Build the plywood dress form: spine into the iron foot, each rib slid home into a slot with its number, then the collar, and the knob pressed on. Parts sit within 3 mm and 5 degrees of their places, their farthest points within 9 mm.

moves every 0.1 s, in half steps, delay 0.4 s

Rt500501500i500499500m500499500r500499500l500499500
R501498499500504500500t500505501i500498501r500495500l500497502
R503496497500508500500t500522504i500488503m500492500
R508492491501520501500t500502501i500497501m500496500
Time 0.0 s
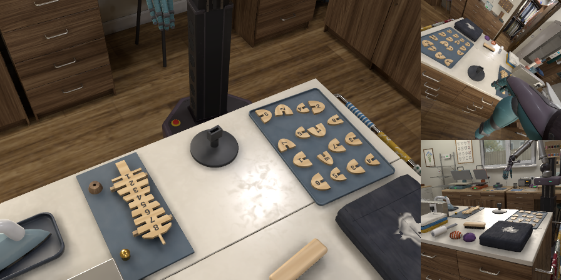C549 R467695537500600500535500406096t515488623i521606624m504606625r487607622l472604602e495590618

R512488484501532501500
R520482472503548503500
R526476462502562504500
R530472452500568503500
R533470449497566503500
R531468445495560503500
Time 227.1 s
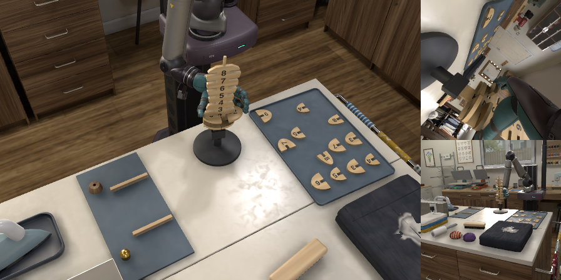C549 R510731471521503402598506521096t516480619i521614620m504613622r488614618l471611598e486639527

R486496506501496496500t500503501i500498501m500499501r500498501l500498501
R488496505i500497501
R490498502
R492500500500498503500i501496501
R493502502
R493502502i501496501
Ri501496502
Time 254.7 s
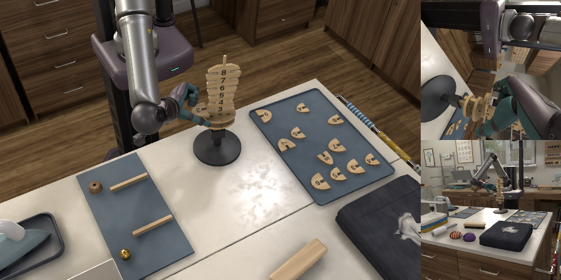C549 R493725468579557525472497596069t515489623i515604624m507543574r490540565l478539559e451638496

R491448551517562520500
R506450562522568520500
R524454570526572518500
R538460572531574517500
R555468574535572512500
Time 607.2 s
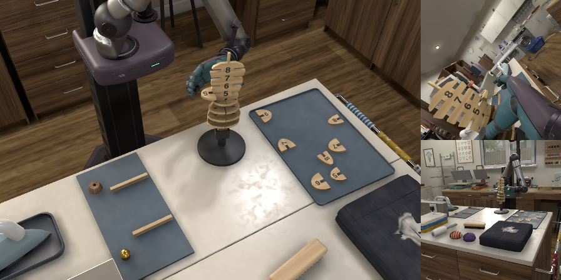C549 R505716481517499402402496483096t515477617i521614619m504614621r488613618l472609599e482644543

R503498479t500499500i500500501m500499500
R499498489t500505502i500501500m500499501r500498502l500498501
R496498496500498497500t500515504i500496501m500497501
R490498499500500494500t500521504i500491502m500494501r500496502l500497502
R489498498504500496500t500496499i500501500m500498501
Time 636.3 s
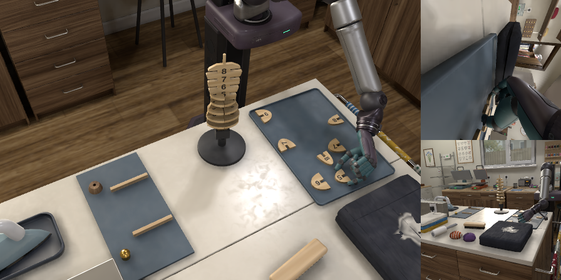C549 R600768443429558461547499412029t513515624i514574626m507544574r490540566l479539560e589671538

Ri502487498m500500497r500500497l501501497
hold
Rm500500497r500500497l500500498
Rm500500497l500500498
Rm500500497r500501497l500500498
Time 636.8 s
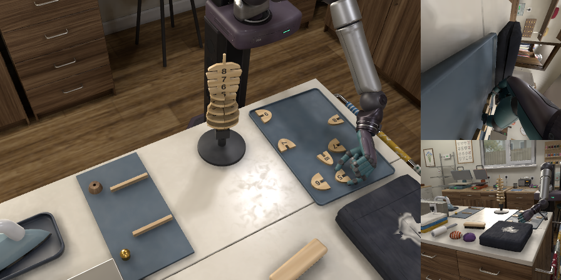C549 R600768443428558461547499412026t513518624i514573625m507544570r490540563l479539557e589671538

R497502503
R497494503m500501498r500501498l500501498
R496482504
R496470510501494501500
R494458519499486504500t501510499i502489498m500501499r500502499l500501499
R492458536498472509500t500506500i501492499l500501500
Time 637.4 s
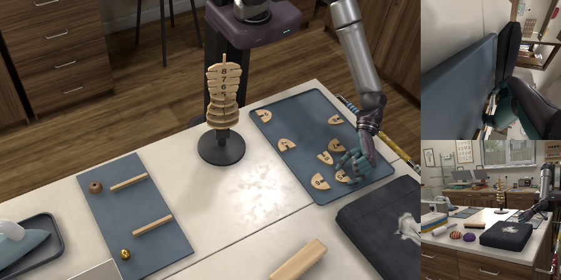C549 R600768443428558461547499412026t513518624i514573625m507544565r490540558l479540553e589671538

R490464553495458512500t500505500i501494499m500500501r499501501l500500501
R485472570495442514500m500499502r499500502l501499502
R482478580494432516500m500499503r500499502
R478484588495424517500t500507499
R478488588495420514500t500508499i500493499r500500501l500500501
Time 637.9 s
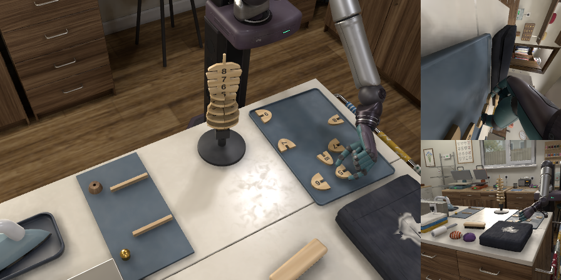C549 R600764445429558459550500414027t515517624i515573626m507545563r490542556l478541551e587666541

R479492583495416512500t500509499i500492499r500501500e400448486
R479494578498414509500t500510499i501491499m500500498r500501499l500501499
R481494572497414506500t500511498i501489498r500501498
R481494566499414504500t501512498i502488497m500501498l500501498
R479496559500414503500t501512498i502487497m500501498
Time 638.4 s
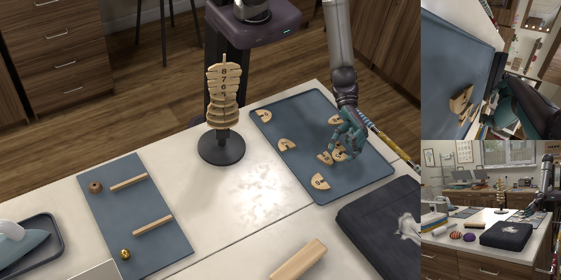C549 R598758458449548428583504444027t514516624i515573625m507544566r490542558l479541553e581652548

R477498555500414503500t501513498r500500499
R474500547503414503500t501512498i501489498
R473502543504414501500
R471504536506414503500
R471506533509414502500
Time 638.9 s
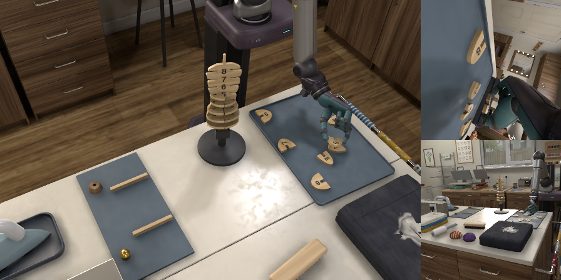C549 R596757471492545411600509496027t514517624i515572625m507545564r490543557l478542551e561646544

R470508527510414504500
R470510521512414505500
R470512519512414508500
R470514516513416509500
R468514514513416509500
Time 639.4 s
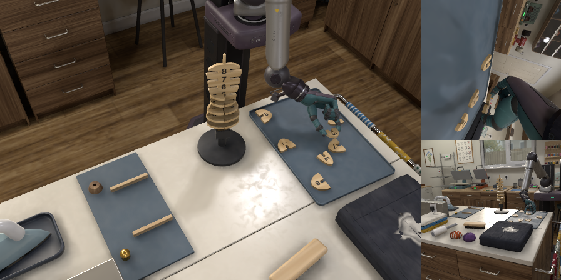C549 R594757479540547421587509549027t514517624i515572625m507545563r490543556l478542551e545647539

R471516514515418508500
R472518513513426506500
R477520514512436505500
R484520512510454504500
R488520511507468501500t501511499i501490498
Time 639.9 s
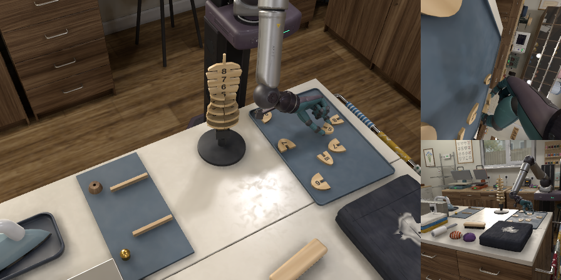C549 R590760485572554457547506588027t514517624i515572625m507545563r490543556l478542551e544655532

R493520507t501507499i500494499
R496518504t501506499i500495499m500499502r500500501l501499501
R499516501500496500500m500499503r500499502l501499502
R499514501t501507499i501493499
R499510501t500508499i501491499m500500501
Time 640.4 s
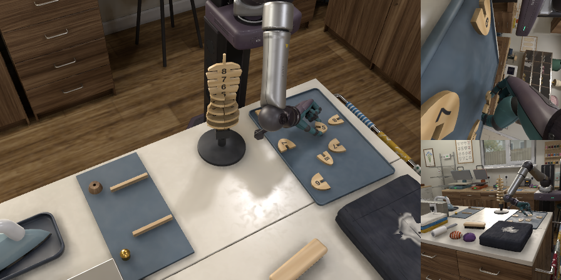C549 R586764488581559493509500600027t514517624i515572625m507545563r490543556l478542551e547667524

R499506501t500510499m500500499r499501499l500500499
Rt501511499i502489498m500500498
Rt501510499i502490498r500501498l500501498
Rt500505500i501494499r500500499l500501500
Rm500500501r500500501l500500501
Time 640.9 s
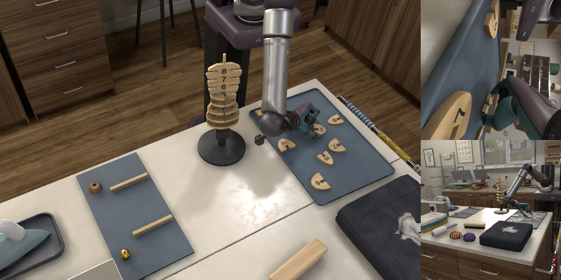C549 R586767489581558497505499600027t514517624i514573625m507544565r490542558l479541553e547670522

Rt500505500i500496500
Rt500502500i500499500r501500500l501500500
Rt500499500i500501500m500500499r500500499l500500499
Rt500497500i500503500
Rt500495500i500504500
